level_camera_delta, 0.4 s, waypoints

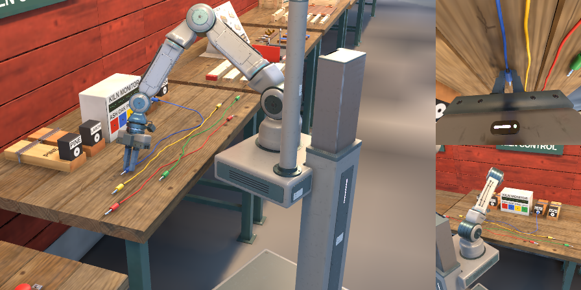R -308 841 1573, -19 91 -38, 90 0 -44, 14. Base. Camera 856, 0 43 90, 100 0 0

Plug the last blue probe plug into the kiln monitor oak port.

R502439514500525499486 B500500500
